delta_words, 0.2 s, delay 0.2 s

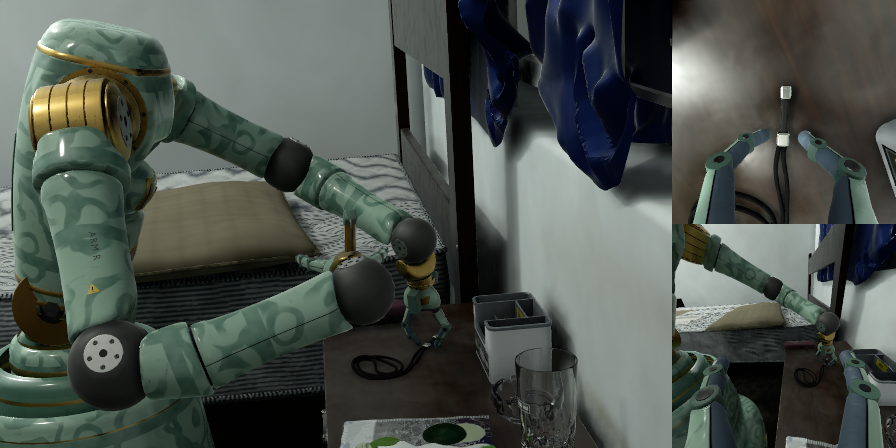R -17 307 1049, -11 7 99, 99 1 11, 83, tips 0 -50 96, 0 49 97. L 98 541 1345, 8 99 15, 89 0 -46, 22, tips 0 16 96, 0 -16 97. Camera 552, -2 25 97, 100 8 0

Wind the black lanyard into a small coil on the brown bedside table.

R right 0 L down 1 close 10t500495500i500505500
